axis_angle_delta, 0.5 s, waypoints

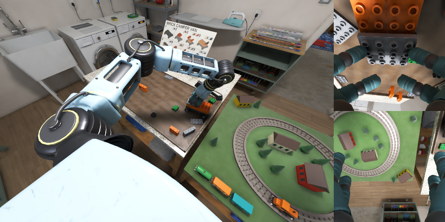R 545 -166 1301, 0 0 -100, 0 100 0, 112, tips 19 -66 131, 19 66 131, -19 66 131, -19 -66 131. L 523 208 958, -3 39 -92, -98 -20 -5, 47, tips 19 29 113, 19 -34 117, -19 -19 107, -19 18 107. Base. Head 40 53. Camera 111 49 1407, 46 39 -80, 64 -76 0

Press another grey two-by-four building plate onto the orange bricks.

right position: 0.0 0.0 -0.1; index: 0.0 0.0 0.0; middle: 0.0 0.0 0.0
left position: 0.1 0.0 -1.3; rotation: 0.47 -0.88 0.13 0.1; gripper: 3.2; thumb: 0.0 -0.7 -0.4; index: 0.0 1.4 -0.7; middle: 0.0 0.0 0.0; ring: 0.0 0.0 0.0
base: 0.0 0.0 0.0
